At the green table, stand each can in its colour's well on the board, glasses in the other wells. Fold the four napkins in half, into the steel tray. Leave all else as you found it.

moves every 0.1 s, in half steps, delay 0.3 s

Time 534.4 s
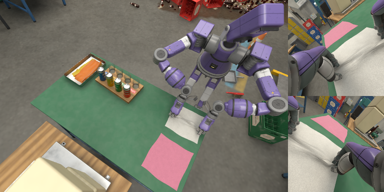C558 R573753370500600500446500416006t516531625i521552626m504552625r488553621e538683446 L614753344499600498554502584027t515479625i521442625m504432625r488448622e697677352

Rt501519495i499493497m500497498 Li500505500
Rt502525491i499489495m501495496 Li500505500
Rm501494497 Li500505499
Rt502524491m501493497 Lt501490499i499503499m500501500r500493500
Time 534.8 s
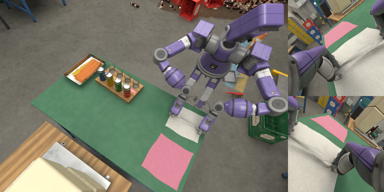C558 R573753370500600500446500416000t515533624i521547625m504548625r488547621e539683446 L614753344499600498554502584024t515479625i521447626m504432625r488453622e697677352

R500504500i494490495 Lt502482496i499506497m501504499r500494500
Lt502474493i499509495m501506498
Ri494489495 Lt502477493i499509496m500507498r499500500
Lm500505499r500501500
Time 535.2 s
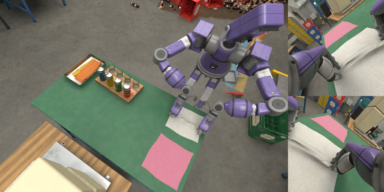C558 R573753370500600500446500416000t516534624i526547625m504550626r488547621e539683446 L614753345499600498554502584020t514477625i521453625m504433625r488450621e697677352

Ri496487494 Li498508497
Lt503487496i498510496m500503500r500502500
Lt503486496i499511495r500503500
Ri494489495m500492496 Lm500503500r500503500
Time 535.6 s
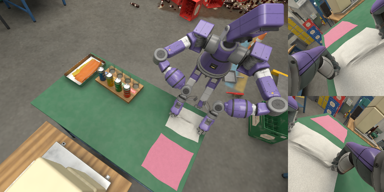C558 R573753370500600500446500416000t515534624i522548625m504549626r488547621e539683446 L614754345499600498554502584000t514462622i521455624m504440623r487448622e697677352

Lt503484495m500503500r500503500
Rt502524491 Lt504484494
Lt505483494r500502500
Lt505483494m500501499
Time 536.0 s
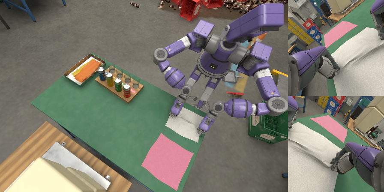C558 R573753370500600500446500416000t515534624i526546624m504549626r488547621e539683446 L614754344499600498554502584000t513463623i518455624m504443623r488451622e697677352

R499502501 L500500500
R499500501 L500498500m500501500
R499498501 L500496500
R500496500 L500494500
R500492500 L500492500
R500488500 L500490500
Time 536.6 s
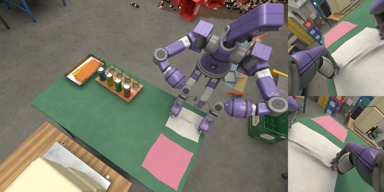C558 R573753370500600500446500416000t515534625i526546624m503549626r488547621e538683446 L614754345499600498554502584000t512462623i518455624m504445623r488453622e697677352

R500486500 L500488500
R501486499 L499486499
R501488499 L499486499t503500502i503499501m500499502
R500492500 Lt503498502m500501502
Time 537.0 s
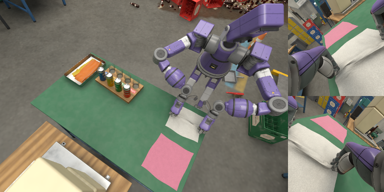C558 R573752370500600500446500416000t513534624i525545624m503549626r488547621e538682446 L614752345499600498554502584000t512462623i518455624m504446623r488453622e697676352

Lt503497502m500502502
Lt502494500i501496501m500504500r500496500
R500500500 L500500500t502493498i500499500m500501499
Lt502494498i500499500
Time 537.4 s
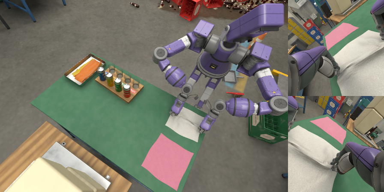C558 R573749370500600500446500416000t513534624i525545624m503549626r488547621e538681446 L614750344499600498554502584000t513463624i520454624m504445625r488453622e698675352

hold
Lt502494498i500500499m500501500
Lt502497499i500499500m500498501r500498500
Lt501507500i499496502m500495500r501496500
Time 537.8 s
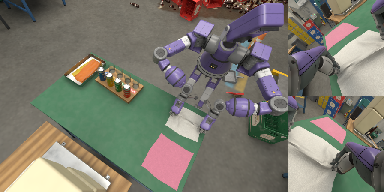C558 R573749370500600500446500416000t513534624i525545624m503549626r488547621e538681446 L614750344499600498554502584000t513460625i521452625m504447624r488449622e698675352

Lt500513502m500495500r501496500
Lt498520503i499496501m500495500r501496500
Lt497521502i499496501m500496500r501496500
Lt497521500i500496501m500496500r500496500
Lt497521499i500496501m500496500r500496500
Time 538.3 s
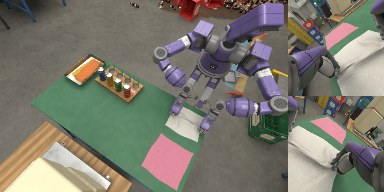C558 R573749370500600500446500416000t513534624i525545624m503549626r488547621e538681446 L614750344499600498554502584007t514468626i520449626m504443624r488445622e698675352

Lt497520497i500496500m500495499r500496499
Lt497516497i500496501m500495500r500496499
Lt498514496i500496500m500494500r500495500
Lt499509498i500496500m500493501r499494501
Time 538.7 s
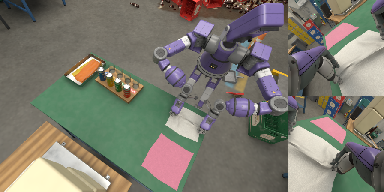C558 R573749370500600500446500416000t513534624i525545624m503549626r488547621e538681446 L614750344499600498554502584038t510494626i520444627m504438624r489441621e698675352

Li500496501m500493501r499494501
Li500496500m500493501r499494500
Li500496500m500493500r500494500
L497500497i500496500m500495500r500494500
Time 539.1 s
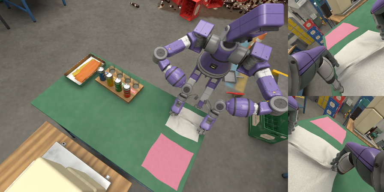C558 R573749370500600500446500416000t513534624i525545624m503549626r488547621e538681446 L614750344499600498554502584061t507511623i520439627m504431625r488434621e698675352

L494500492i500496500r500493500
L489500483i501496500r500494500
L483502477i501496500
L483506477i500496500
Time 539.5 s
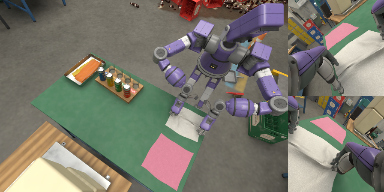C558 R573749370500600500446500416000t513534624i525545624m503549626r488547621e538681446 L613750344499600498554502584068t507511622i520434628m504423625r488427621e698675352

L486514480i500496499
L490516484i500496499
L496514493i500496499
L500508497i500496499
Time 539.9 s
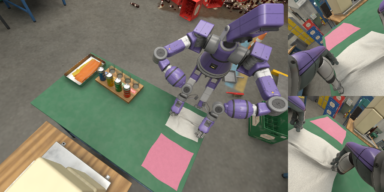C558 R573749370500600500446500416000t513534624i525545624m503549626r488547621e538681446 L610751339499600498554502584070t507511622i521430628m504423625r488422621e695676352

Li500496499
hold
hold
hold
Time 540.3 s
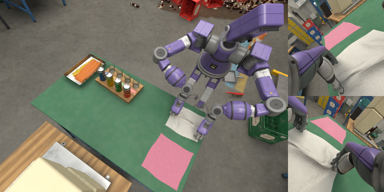C558 R573749370500600500446500416000t513534624i525545624m503549626r488547621e538681446 L609753338499600498554502584072t507511622i521425626m504423625r488422621e694677352

L500502500
L500504500
L500506500
L500506500
L500504500
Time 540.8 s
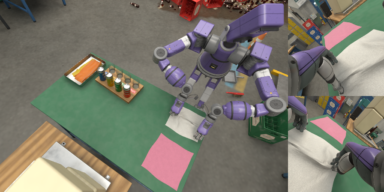C558 R573749370500600500446500416000t513534624i525545624m503549626r488547621e538681446 L609753338499600498554502584074t507511622i521423626m504423625r488422621e694677352

L500506500
hold
hold
hold
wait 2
